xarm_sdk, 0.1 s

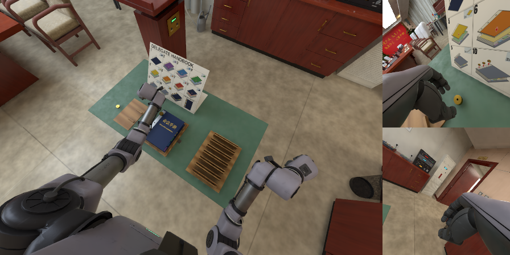R 477 -336 223, 31 -26 -91, 70 -59 41, 15, tips 15 31 125, 22 61 125, 5 62 125, -12 62 121, -31 63 110. L 561 502 58, 0 0 -100, -42 -91 1, 38, tips 15 -20 124, 23 -73 126, 5 -73 125, -11 -40 66, -27 -38 59. Base. Camera 212 25 807, 35 17 -92, 43 -90 0
right.set_servo_cartesian([477.3, -336.0, 223.4, 156.0, -0.3, 50.0])
right.set_gripper_position(134)
right.move_thumb(15.2, 31.4, 124.8)
right.move_index(21.7, 61.3, 125.5)
right.move_middle(5.0, 61.8, 125.5)
right.move_ring(-12.1, 62.1, 121.5)
right.move_little(-31.4, 62.9, 109.5)
left.set_servo_cartesian([561.5, 502.3, 57.7, 179.7, 0.0, -25.1])
left.set_gripper_position(337)
left.move_thumb(15.5, -20.1, 124.5)
left.move_index(22.8, -73.2, 125.6)
left.move_middle(5.0, -73.3, 125.4)
left.move_ring(-11.3, -40.0, 66.0)
left.move_little(-27.1, -37.7, 59.2)
base.move(0.0, 0.0, 0.0)

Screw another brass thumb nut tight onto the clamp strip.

right.set_servo_cartesian([477.1, -336.0, 223.4, 156.0, -0.3, 50.0])
right.move_thumb(15.2, 31.5, 124.7)
right.move_index(21.5, 61.5, 125.5)
right.move_middle(5.0, 62.4, 125.4)
right.move_ring(-12.2, 61.2, 121.1)
right.move_little(-31.2, 62.9, 109.5)
left.set_servo_cartesian([563.3, 503.2, 52.7, 179.8, 0.0, -25.2])
left.set_gripper_position(339)
left.move_thumb(15.4, -20.2, 124.5)
left.move_index(23.0, -73.4, 125.6)
left.move_middle(5.0, -73.5, 125.6)
left.move_ring(-11.4, -40.0, 65.4)
